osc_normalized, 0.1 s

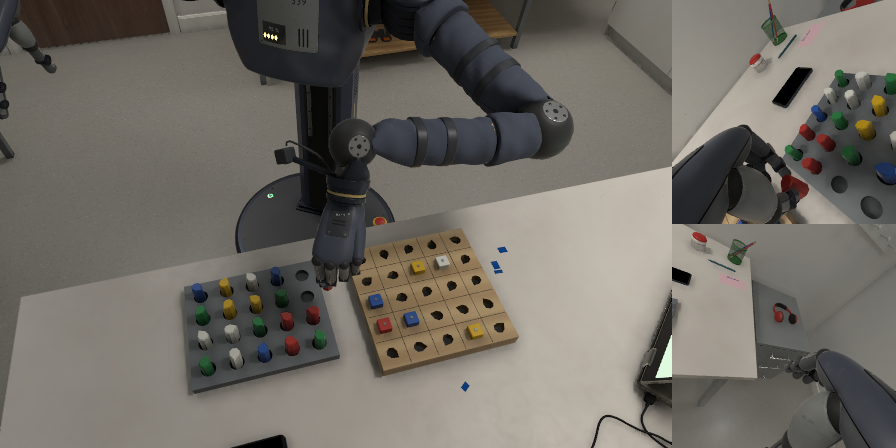R 475 -295 1062, 0 0 -100, 100 0 0, 96, tips 15 -12 123, 21 106 124, 4 106 125, -13 107 122, -28 104 102. L 524 210 845, 1 0 -100, -100 -9 -1, 4, tips 15 -34 124, 15 -61 125, 6 -44 69, -10 -40 61, -21 -40 55. Camera 944 346 1526, -60 -18 -78, -30 96 1

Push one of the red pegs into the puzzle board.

[0.000, 0.000, 0.000, 0.000, 0.000, 0.000, -1.00, 0.000, 0.000, 0.000, 0.000, 0.000, 0.000, 0.000, 0.000, 0.000, 0.000, 0.000, 0.000, 0.000, 0.000, 0.000, -0.018, 0.150, 0.000, -0.004, 0.009, 0.033, 1.00, 0.000, 0.000, 0.000, 0.000, 0.000, 0.000, 0.000, 0.000, -0.006, 0.000, 0.000, 0.000, -0.004, 0.001, -0.010]
